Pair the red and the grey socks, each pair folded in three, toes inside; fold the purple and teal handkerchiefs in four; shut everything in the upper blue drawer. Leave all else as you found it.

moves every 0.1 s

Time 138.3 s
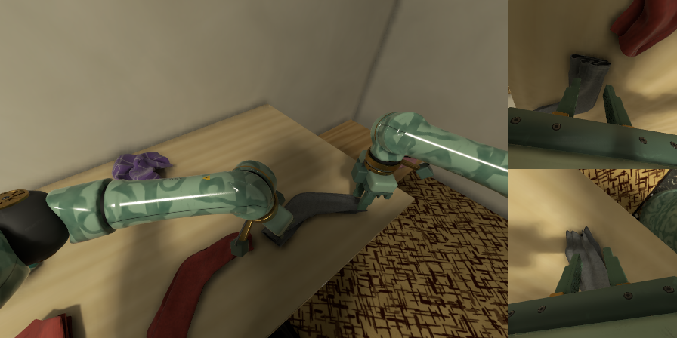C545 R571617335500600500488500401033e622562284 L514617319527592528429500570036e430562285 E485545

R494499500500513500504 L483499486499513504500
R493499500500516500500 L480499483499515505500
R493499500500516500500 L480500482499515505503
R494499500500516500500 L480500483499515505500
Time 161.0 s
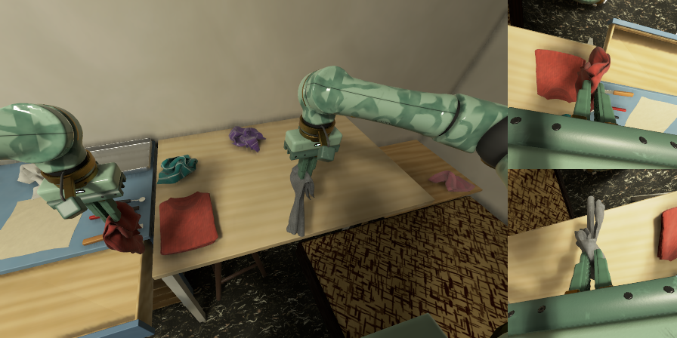C545 R533601343500600500403500475007e598549312 L427600313500600500403500474007e383519261 E485545

B501521500
B500529500
B500536499
B500543499
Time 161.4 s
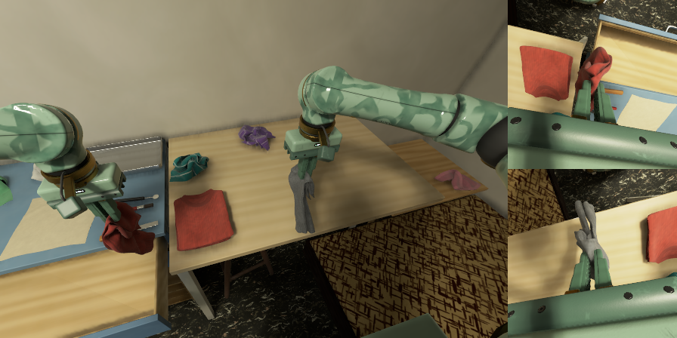C545 R533600343500600500403500475007e600549313 L427600313500600500403500474007e385519262 E485545

B500548500
B500552500
B500554500
B500556500
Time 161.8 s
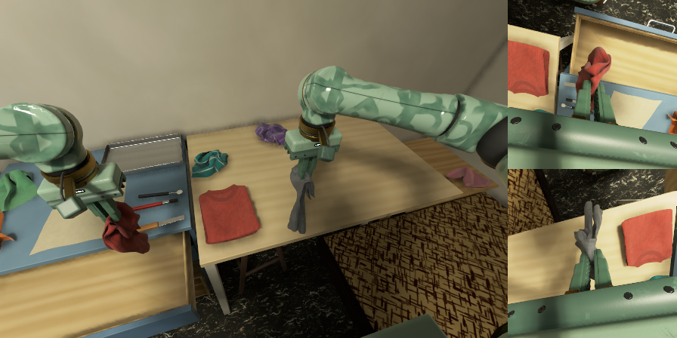C545 R533600343500600500403500475007e602549313 L428600313500600500403500474007e386519262 E485545

B500554500
B500553500
B500550500
B500545500
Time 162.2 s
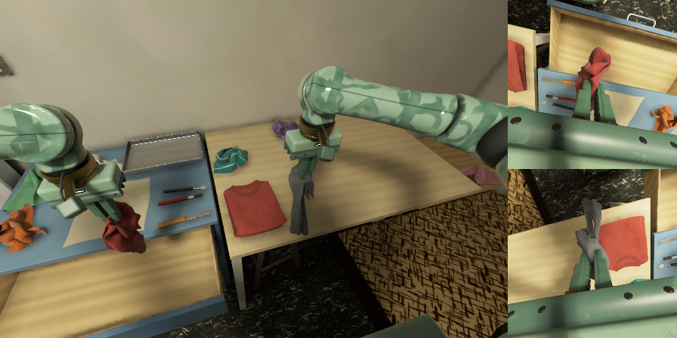C545 R534600343500600500403500475007e601549313 L428600313500600500403500474007e386519262 E485545

B500539500
B500533500
B500525500
B500517500
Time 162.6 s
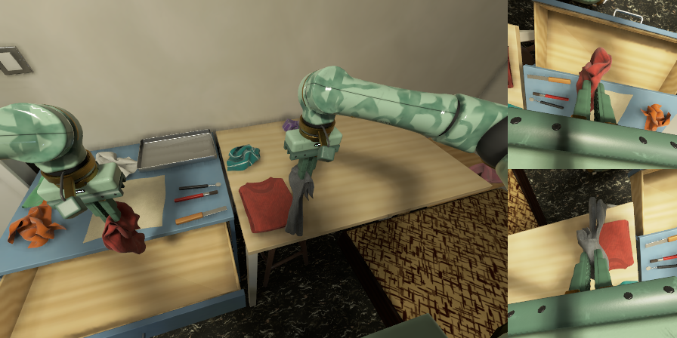C545 R534600343500600500403500475007e600549313 L428600313500600500403500474007e385519262 E485545

B500509500
hold
hold
B500501500
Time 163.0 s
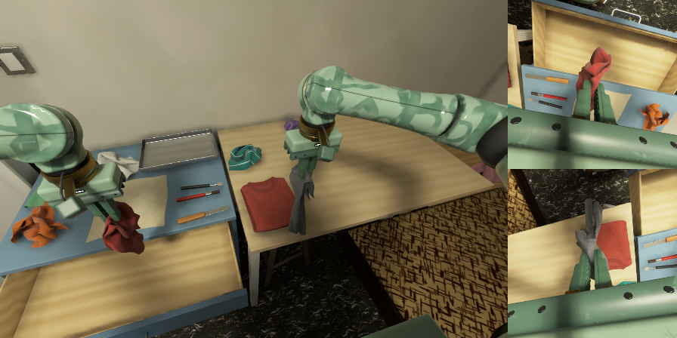C545 R533600343500600500403500475007e598549312 L427600313500600500403500474007e383519261 E485545

hold
B500502500
B500503500
B500504500
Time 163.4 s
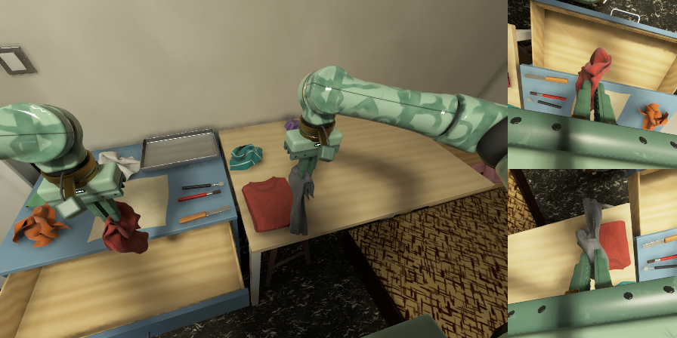C545 R533600343500600500403500475007e599549312 L428600313500600500403500474007e383519262 E485545

B500504500
B500505500
B500506500
B500506500
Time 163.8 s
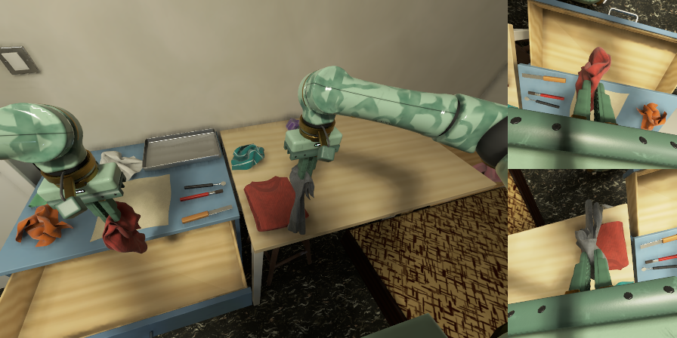C545 R533600343500600500403500475007e599549312 L428600313500600500403500474007e384519262 E485545

B500506500
B500507500
B500508500
B500508500
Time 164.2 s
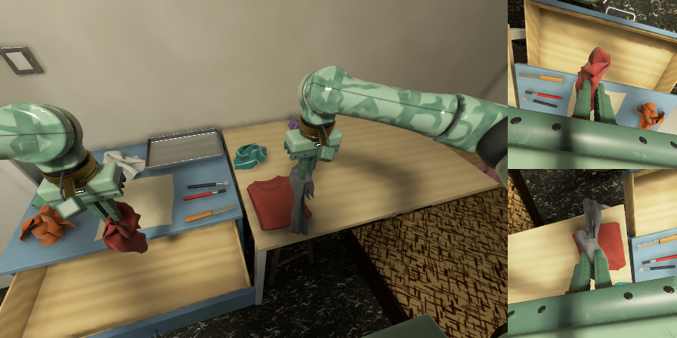C545 R533600343500600500403500475007e599549312 L428600313500600500403500474007e384519262 E485545

B500508500
B500509500
B500509500
B501509500
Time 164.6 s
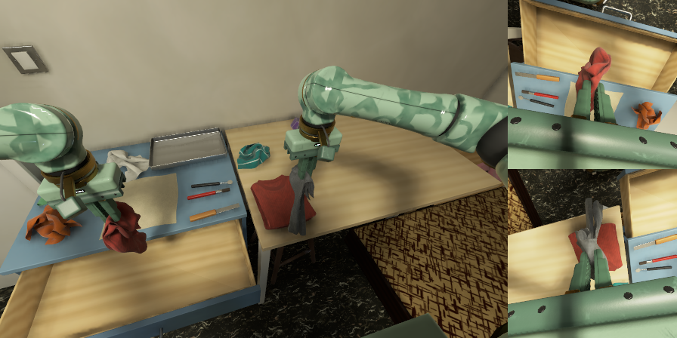C545 R533600343500600500403500475007e598549312 L428600313500600500403500474007e383519261 E485545

B501510500
B500510499
B500510500
B500511500
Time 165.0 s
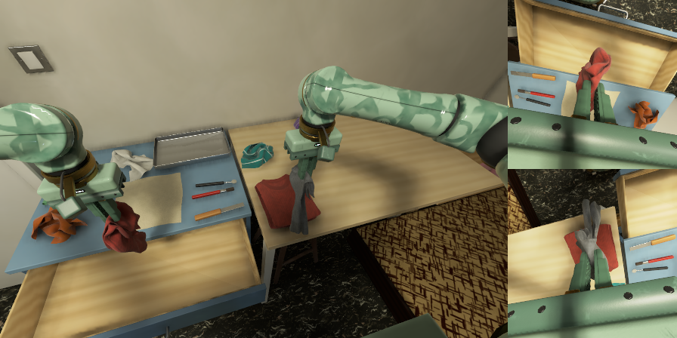C545 R533600343500600500403500475007e599549312 L427600313500600500403500474007e384519262 E485545

B500511500
B500511500
B500511500
B500511500
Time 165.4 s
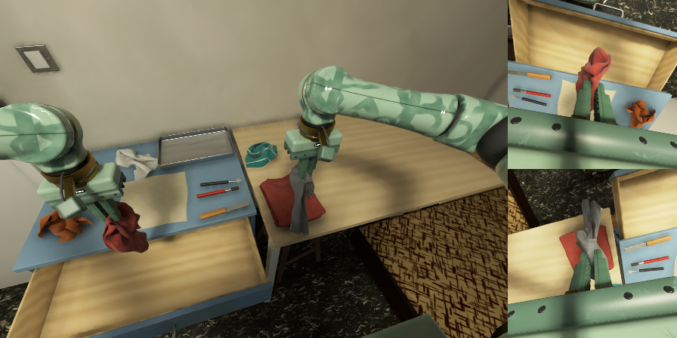C545 R533600343500600500403500475007e599549312 L428600313500600500403500474007e384519262 E485545

B500511500
B500511500
B500510500
B500510500
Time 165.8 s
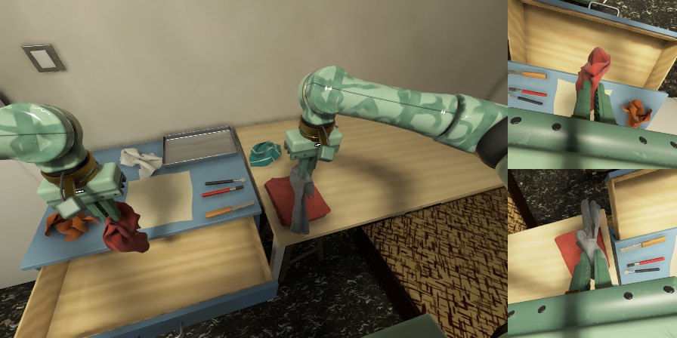C545 R533600343500600500403500475007e599549312 L428600313500600500403500474007e384519262 E485545

B500511500
B500511500
B500510500
B500510500
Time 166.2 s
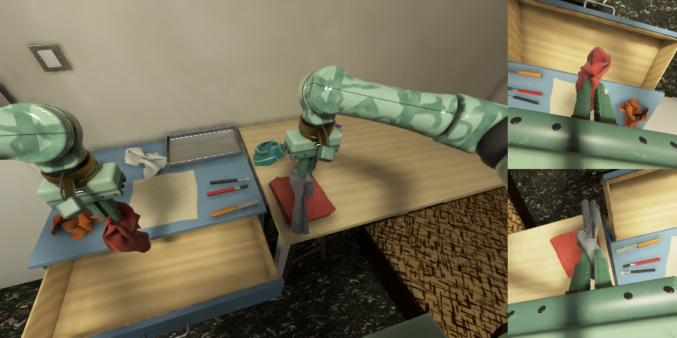C545 R533600343500600500403500475007e599549312 L428600313500600500403500474007e384519262 E485545

B500510500
B500509500
B500509500
B500509500
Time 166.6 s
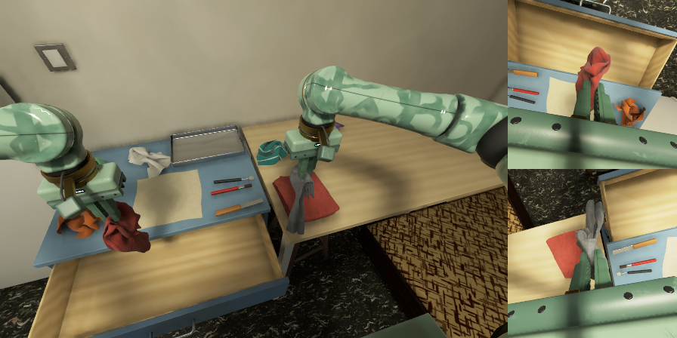C545 R533600343500600500403500475007e599549312 L428600313500600500403500474007e384519262 E485545

B500508500
B500507500
B500507500
B500507500
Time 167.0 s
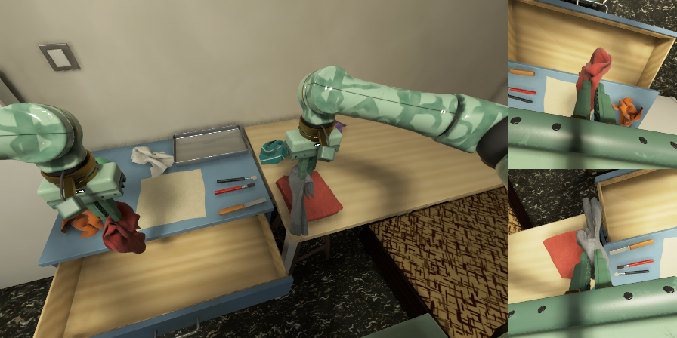C545 R533600343500600500403500475007e599549312 L428600313500600500403500474007e384519262 E485545

B500507500
B500506500
B500505500
B500505500
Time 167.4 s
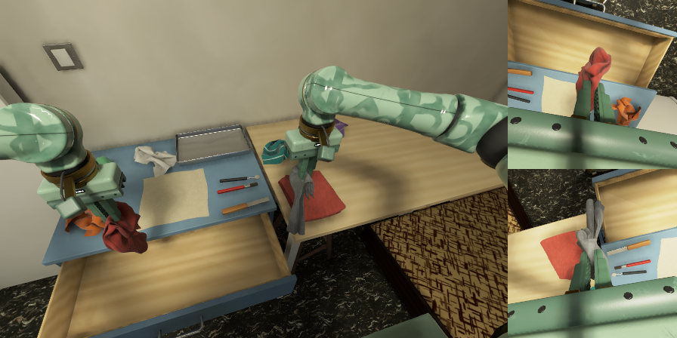C545 R533600343500600500403500475007e599549312 L428600313500600500403500474007e384519262 E485545

B500504500
B500503500
B500503500
B500503500
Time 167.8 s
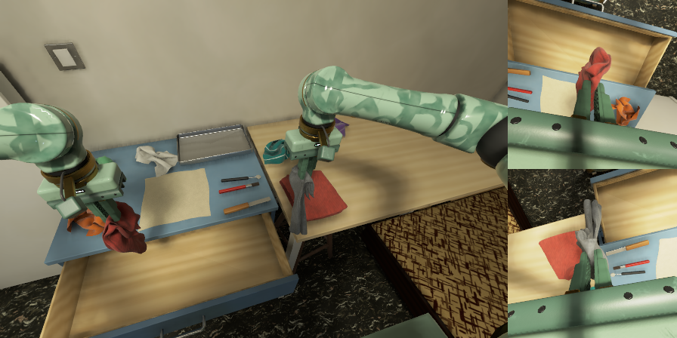C545 R533600343500600500403500475007e599549312 L428600313500600500403500474007e383519262 E485545

hold
hold
B500501500
B500506500
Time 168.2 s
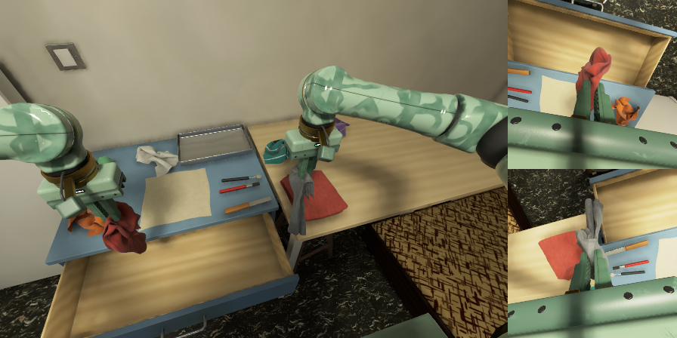C545 R533600343500600500403500475007e598549312 L427600313500600500403500474007e383519261 E485545

B500517500
B500529500
B500538500
B500544500
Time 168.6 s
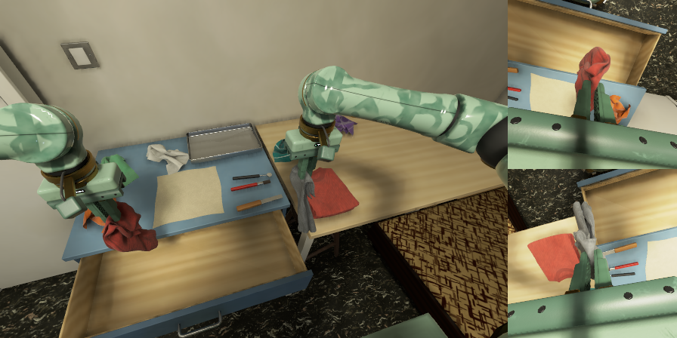C545 R533600343500600500403500475007e601549313 L428600313500600500403500474007e386519262 E485545

B500546499
B500545499
B500539500
B500531500
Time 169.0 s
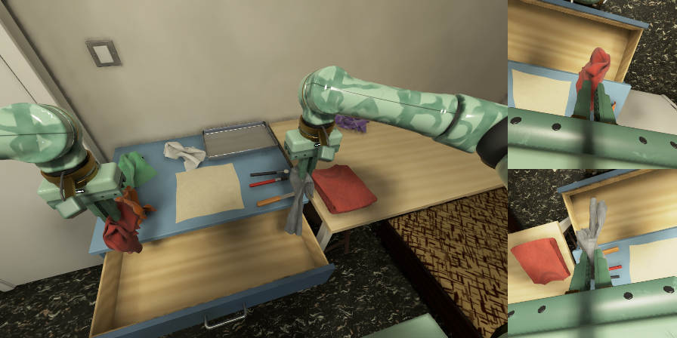C545 R534600343500600500403500475007e601549313 L428600313500600500403500474007e386519262 E485545

B500519500
hold
hold
hold
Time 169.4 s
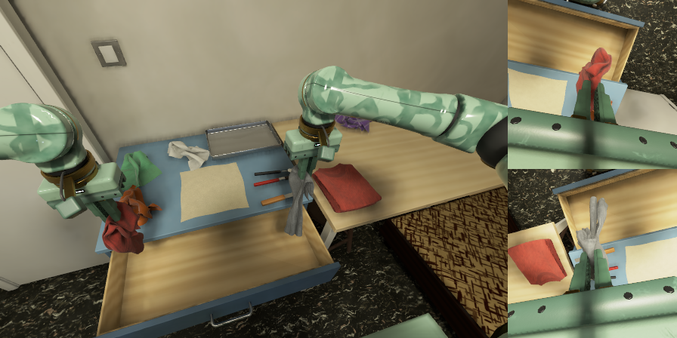C545 R533600343500600500403500475007e598549312 L427600313500600500403500474007e383519261 E485545

hold
hold
hold
hold
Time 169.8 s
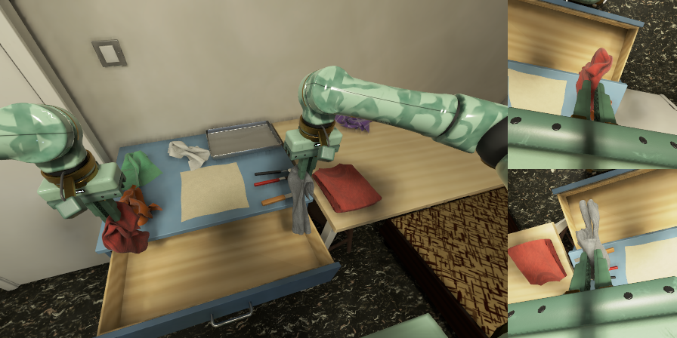C545 R533600343500600500403500475007e599549312 L428600313500600500403500474007e383519262 E485545

hold
hold
hold
hold
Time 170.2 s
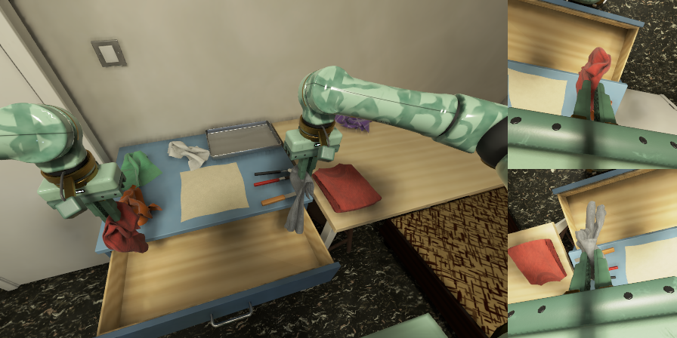C545 R533600343500600500403500475007e599549312 L428600313500600500403500474007e383519262 E485545

E509508
E531527
E553546
E560552
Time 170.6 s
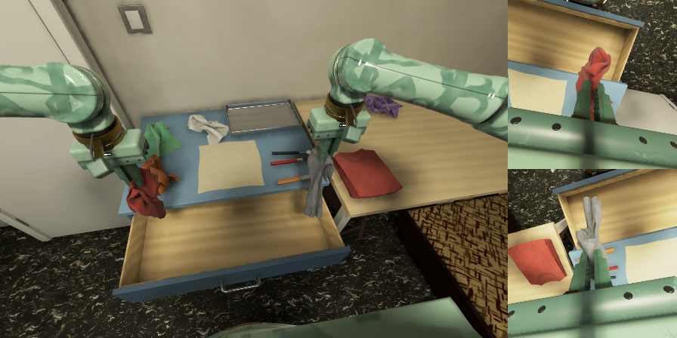C552 R549598339500600500401500489007e609547299 L440598324500600500401500488007e389517279 E493552

E545539
hold
hold
hold
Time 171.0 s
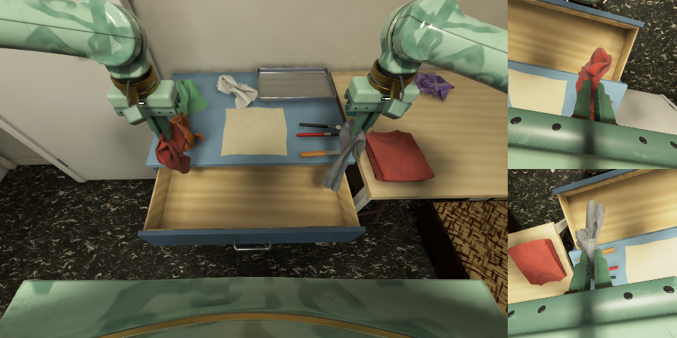C557 R561596334500600500400500501007e617545288 L451596332500600500400500500007e396515294 E500558

hold
hold
hold
hold
